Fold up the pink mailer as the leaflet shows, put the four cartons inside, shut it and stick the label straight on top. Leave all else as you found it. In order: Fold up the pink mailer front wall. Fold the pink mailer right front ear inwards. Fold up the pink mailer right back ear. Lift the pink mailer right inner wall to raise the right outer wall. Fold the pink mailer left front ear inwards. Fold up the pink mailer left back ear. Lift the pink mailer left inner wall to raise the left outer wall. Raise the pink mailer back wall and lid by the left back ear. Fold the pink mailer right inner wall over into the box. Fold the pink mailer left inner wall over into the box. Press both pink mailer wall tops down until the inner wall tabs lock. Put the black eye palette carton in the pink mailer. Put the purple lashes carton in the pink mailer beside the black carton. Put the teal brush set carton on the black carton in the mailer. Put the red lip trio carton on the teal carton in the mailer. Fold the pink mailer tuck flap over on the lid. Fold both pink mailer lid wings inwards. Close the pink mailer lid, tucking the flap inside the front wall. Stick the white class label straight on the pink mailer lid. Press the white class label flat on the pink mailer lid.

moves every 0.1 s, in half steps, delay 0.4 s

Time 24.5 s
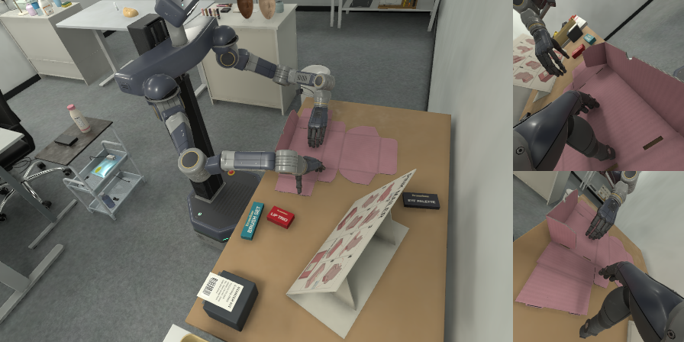C545 R519710439508600496556498583096t515488623i521605624m504606626r487607621l472605602e427665428 L534721512500600499536501593087t515503625i521404626m504398625r488402622l473403606e507690597

R507528505496498499500
R503518504
hold
hold
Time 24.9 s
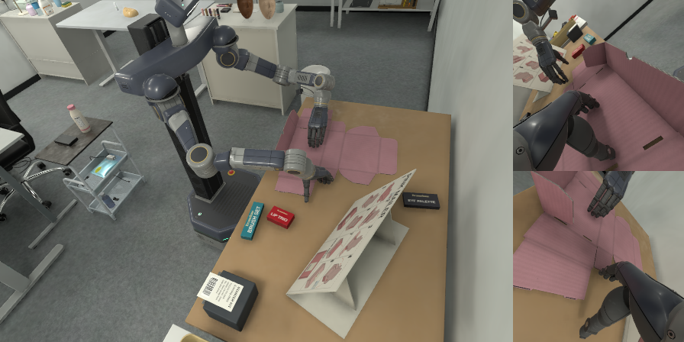C545 R525718434506598481559512580096t515488623i521605624m504606626r487607621l472605602e433664431 L534721512500600499536501593087t515503625i521404626m504398625r488402622l473403606e507690597

R503506514i500501500m501503500
R502502524
R502502522
R503500514m501504500
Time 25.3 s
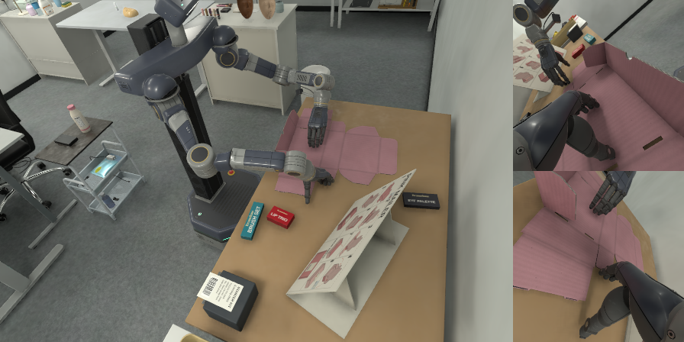C545 R526720434508598480558511580096t515488623i521605624m504605625r487607621l472605602e434664431 L534721512501600499536501593087t514503625i520404626m504398625r488402622l473403606e507690597

R500490512502500500500i502506498
R500480512506500499500i503508497
R503470516509498496500i503509497
R504464524513498496500i503510496m500501499
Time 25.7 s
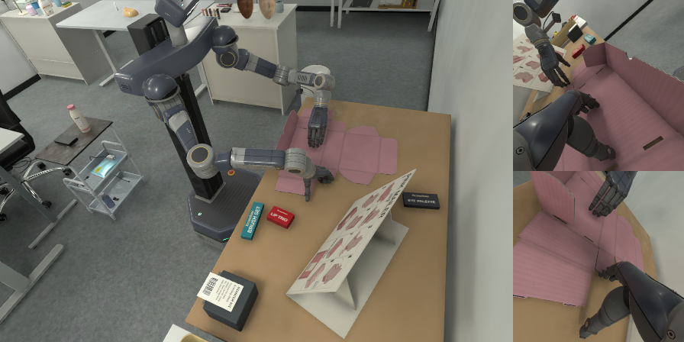C545 R526720437508598480559512580096t515488623i519601626m504606625r487607621l472605602e434665431 L534721512500600499536501593087t515503625i521404626m504398625r488402622l473403606e507690597

R509458539517498495500i503512496
R516458552520498496500i504514495m500501499e511492504
R520468563518496501500i504517494m500501500
R523482571511496504500i505520492m500499500
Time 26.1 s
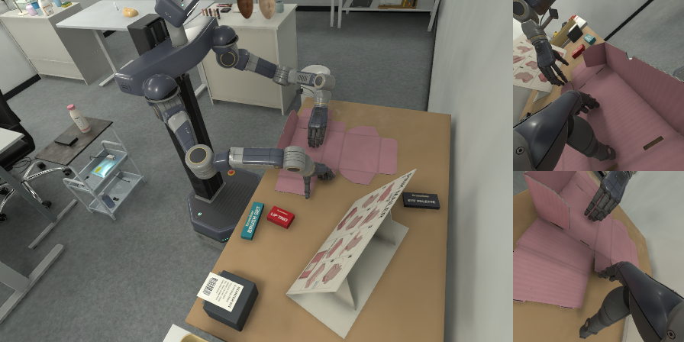C545 R526715438510598484560507580096t515488623i520599626m504607626r487607621l472605602e433664430 L534721512500600499536501593087t515503625i521404626m504398625r488402622l473403606e507690597

R526502577501496508500i505520492
R525512569494498511500i504507496
R521522561490500512500i502502499e535486524
R520534555488500510500i501500500
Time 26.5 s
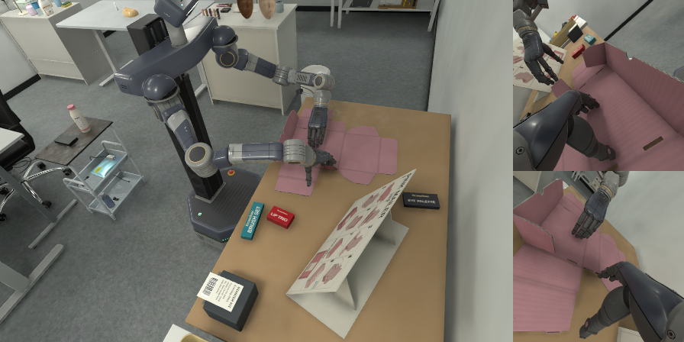C545 R529706447513599497560495580096t515488623i520605624m504608625r487607621l472605602e434662430 L534721512501600499536501593087t514503625i520404626m504398625r488402622l473403606e507690597

R516548546487500508500i500498501
R512552530489500508500i499496502
R500514500496500503500i498495502
R491470473505500495500i498495502
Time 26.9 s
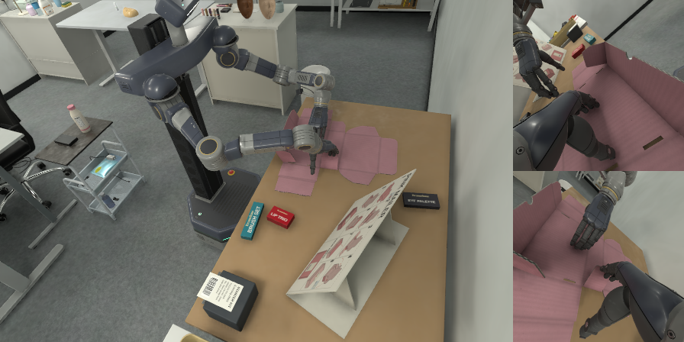C545 R534709462505600493559502580096t515488623i524615620m504607625r487607621l472605602e441661435 L534721512501600499536501593087t515502625i521404626m504398625r488402622l473403606e507690597

R484460454509500492500i498496502
R480472447509498492500i499496502e467498474
R479486441509498494500e467502477
R475492440508500497500i500499500e470504479
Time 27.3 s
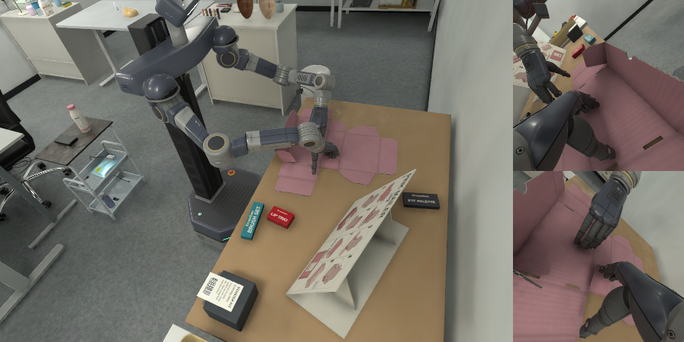C545 R535715465502599488559508580096t515488623i523610622m504607625r487607621l472605602e446662440 L534721512500600499536500593087t515502625i521404626m504398624r488402622l473403606e507690597

R465488441502498500500e465498478
R453478442498496502500e463492476
R444482439494496503500e457490473
R438494436493498505500e453494474
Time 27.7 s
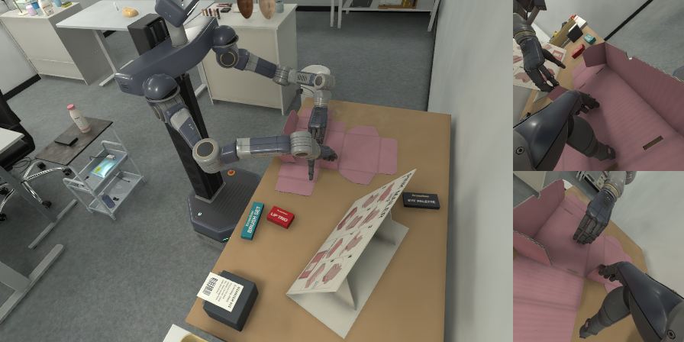C545 R530709453508600495559499581096t515488623i521605624m504607625r487607621l472605602e439662434 L534721512501600499536501593087t515502625i521404626m504398624r488402622l473403606e507690597

R433504443495506507500e442500474
R433510453495516505500e432506474
R432516464495526505500e420508476
R432520472495532505500e417508481
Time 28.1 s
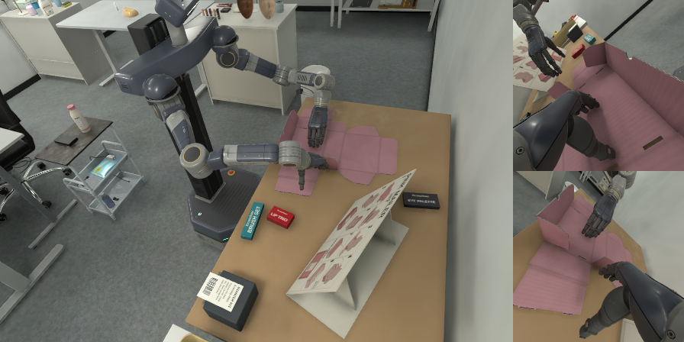C545 R519706439507600493557502582096t515488623i521605624m504607625r487607621l472605602e430661428 L534721512501600499536501593087t515502625i521404626m504398624r488402622l473403606e507690597

R433526478492530503500
R438534483488524500500
R454542492487514498500
R472542501489504496500
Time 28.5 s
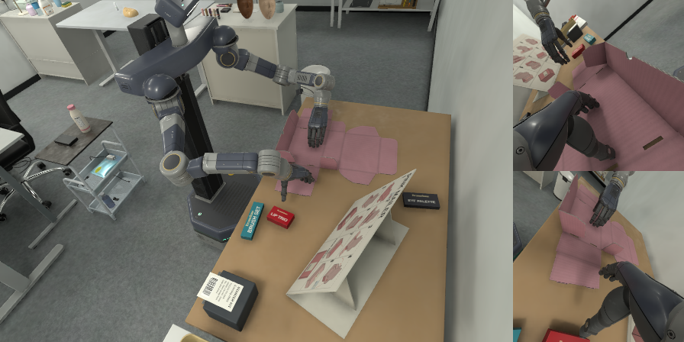C545 R504708429502599489568507573096t515488623i521605624m504607625r487607621l472605602e414662422 L534721512501600499536501593087t515503625i521404626m504398625r488402622l473403606e507690597

R489536504
R499526504e496504501
R503514506e502500500
Rm500500501
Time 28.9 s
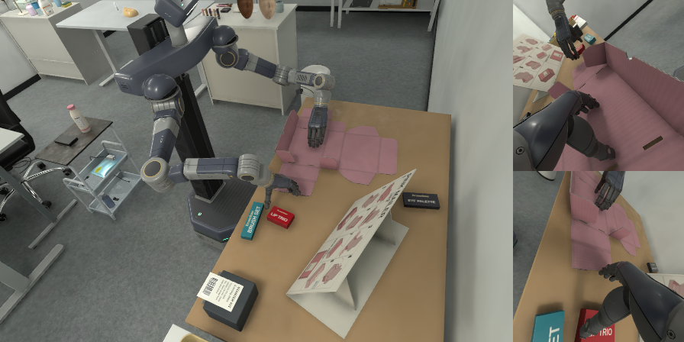C545 R491716425500598481578512561096t515488623i521605624m504607625r487607621l472605602e398665421 L534721512501600499536501593087t515503625i520404626m504398625r488402622l473403606e507690597

hold
hold
R502504502498500502500
hold
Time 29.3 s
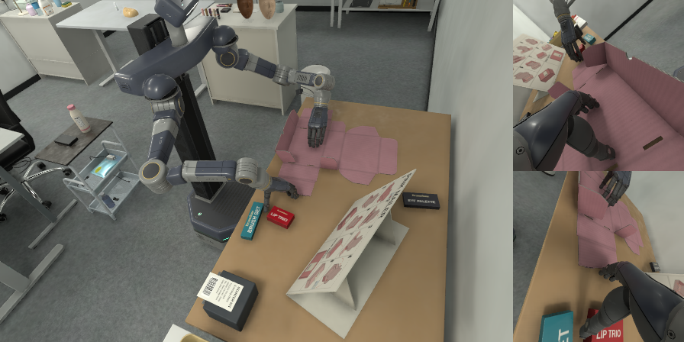C545 R490720426502598479579511561096t515488623i521605624m504606625r487607621l472605602e395667421 L534721512501600499536501593087t515503625i520404626m504398625r488402622l473403606e507690597

hold
Rm500502500
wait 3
R506504513m500503500
R510502523
R509502519
R504502511500500502500
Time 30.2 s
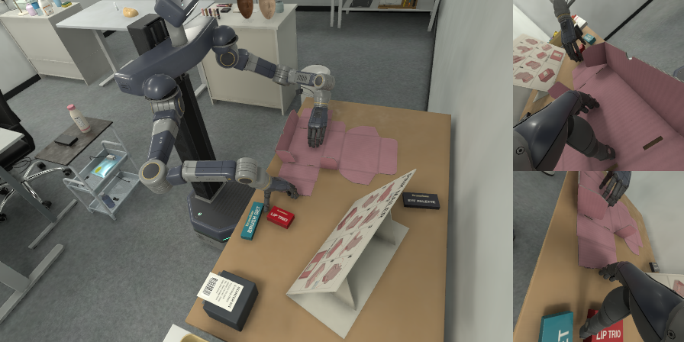C545 R491720426502598479579511561096t515488623i521605624m504605625r487607621l472605602e395668421 L534721512501600499536501593087t515503625i520404626m504398625r488402622l473403606e507690597

R502496510507498493500
R502490510513498483500i502506499m500499500
R500484512517498481500i503508498m500498500
R501484514518498478500
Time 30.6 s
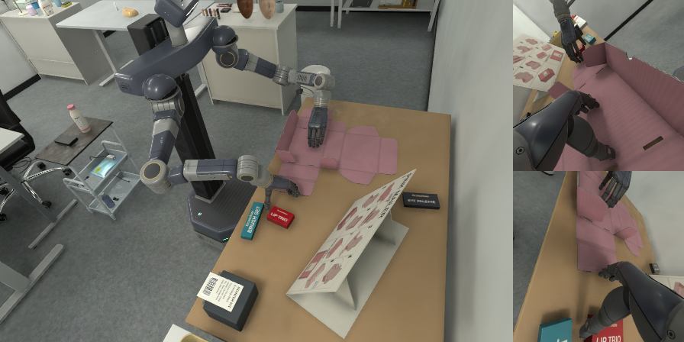C545 R492720428502598479579511560096t515488623i520602625m504608625r487607621l472605602e396668421 L534721512501600499536501593087t515503625i520404626m504398625r488402622l473403606e507690597

R506484519516498479500i504511496
R506484523515498483500i505513495e484524511
R509482529514496485500i505515494
R509486529508496490500i506517493
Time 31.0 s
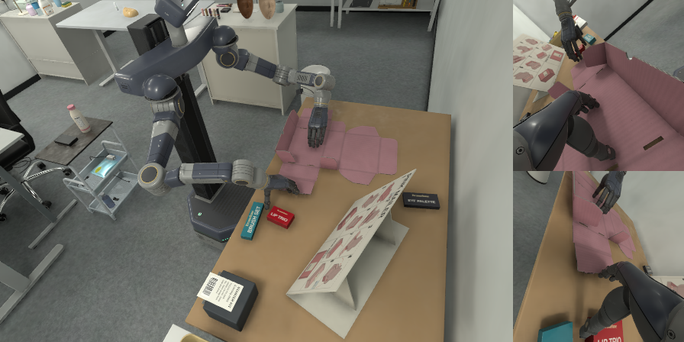C545 R492718429512598486580499561096t515488623i519599626m504607625r487607621l472605602e391673423 L534721512500600499536501593087t515503625i521404626m504398625r488402622l473403606e507690597

R507498515499496504500i506518493
R502510498488496521500i507520492
R500516490483496528500i507519492
R501516486485496527500i507518492
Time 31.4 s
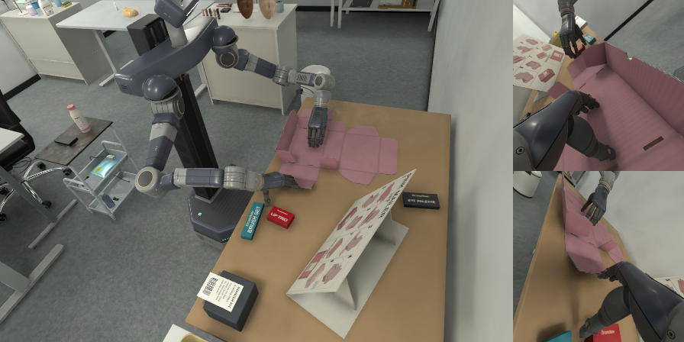C545 R492714431526597497579481559096t515488623i519597627m504606625r487607621l472605602e386679426 L534721512500600499536501593087t515503625i520404626m504398625r488402622l473403606e507690597

R501512484491498530500
R501510482498498531500i505514493
R502516489502500524500i502511494e546476494
R506520501505500517500i501507496e534486498
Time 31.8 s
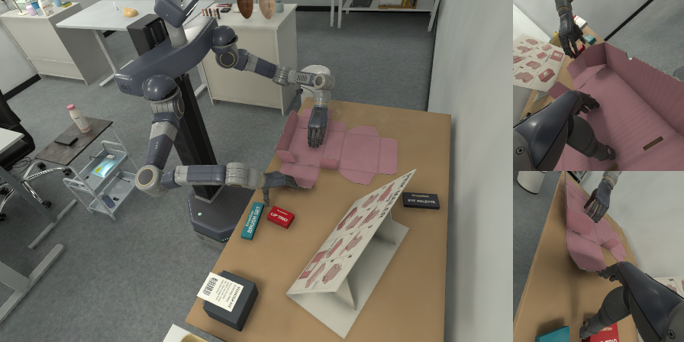C545 R492715429517598491580492560096t515488623i521603625m504606625r487607621l472605602e389674423 L534721512500600499536501593087t515503625i520404626m504398625r488402622l473403606e507690597

R509514517504500509500i500505497
R511504526502500502500i499504498
R507496529508498490500i499505497
R505488526518498478500
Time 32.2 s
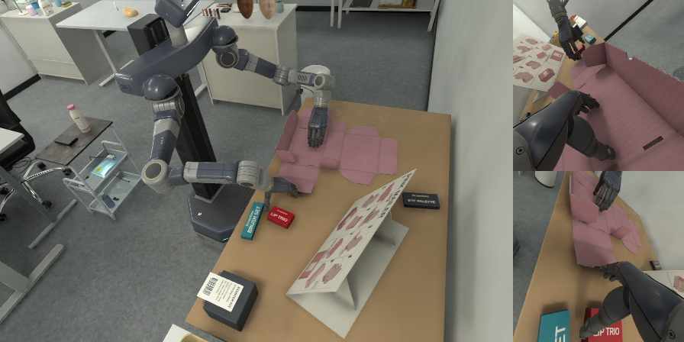C545 R491718425497599488579510561096t515488623i525613621m504606625r487607621l472605602e398667421 L534721512500600499536501593087t515503625i521404626m504398625r488402622l473403606e507690597

R507478525521498472500
R508472531523496471500
R511466539522496474500i505516493e476534515
R515462548520496476500i506518493e484526511
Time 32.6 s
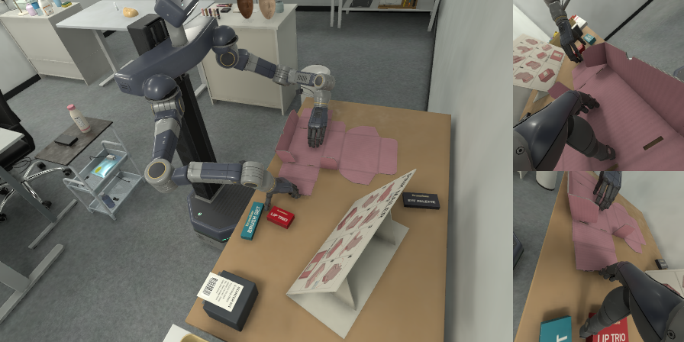C545 R491719427496600492579508560096t515488623i520604625m504606625r487607621l472605602e399668421 L534721512500600499536501593087t515503625i521404626m504398625r488402622l473403606e507690597

R519458560515496481500i506519492
R524452563510498488500i502506497
R524446565i498495502
R525448573500500500500i498493503e522472488
